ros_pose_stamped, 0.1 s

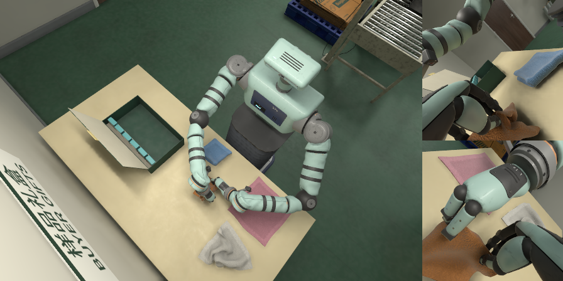R 556 49 93, 0 -30 -95, 0 95 -30, 5, tips 16 31 104, 20 49 105, 4 48 104. L 480 50 93, -1 -30 -95, 0 95 -30, 1, tips 8 -33 103, 19 -45 105, 3 -49 105. Base. Camera 767 166 1257, -34 -23 -91, -69 72 7
right_pose: {position: {x: 0.5559, y: 0.0494, z: 0.0930}, orientation: {x: -0.002, y: 0.988, z: -0.153, w: 0.000}}
right_gripper: {position: 0.0048}
right_thumb: {thumb_x: 0.0157, thumb_y: 0.0311, thumb_z: 0.1040}
right_index: {index_x: 0.0197, index_y: 0.0494, index_z: 0.1049}
right_middle: {middle_x: 0.0037, middle_y: 0.0476, middle_z: 0.1039}
left_pose: {position: {x: 0.4802, y: 0.0503, z: 0.0930}, orientation: {x: -0.002, y: -0.988, z: 0.152, w: 0.003}}
left_gripper: {position: 0.0006}
left_thumb: {thumb_x: 0.0081, thumb_y: -0.0334, thumb_z: 0.1031}
left_index: {index_x: 0.0191, index_y: -0.0447, index_z: 0.1047}
left_middle: {middle_x: 0.0032, middle_y: -0.0486, middle_z: 0.1049}
base: {forward: 0.0000, left: 0.0000, turn_left: 0.000}

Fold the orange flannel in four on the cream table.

right_pose: {position: {x: 0.5562, y: 0.0552, z: 0.0919}, orientation: {x: -0.003, y: 0.988, z: -0.154, w: 0.000}}
right_gripper: {position: 0.0000}
right_thumb: {thumb_x: 0.0167, thumb_y: 0.0565, thumb_z: 0.0913}
right_index: {index_x: 0.0167, index_y: 0.0322, index_z: 0.0971}
right_middle: {middle_x: 0.0037, middle_y: 0.0400, middle_z: 0.1009}
left_pose: {position: {x: 0.4804, y: 0.0559, z: 0.0921}, orientation: {x: -0.002, y: -0.988, z: 0.152, w: 0.001}}
left_gripper: {position: 0.0000}
left_thumb: {thumb_x: 0.0158, thumb_y: -0.0582, thumb_z: 0.0911}
left_index: {index_x: 0.0162, index_y: -0.0290, index_z: 0.0965}
left_middle: {middle_x: 0.0037, middle_y: -0.0397, middle_z: 0.1007}
base: {forward: 0.0001, left: 0.0000, turn_left: 0.000}
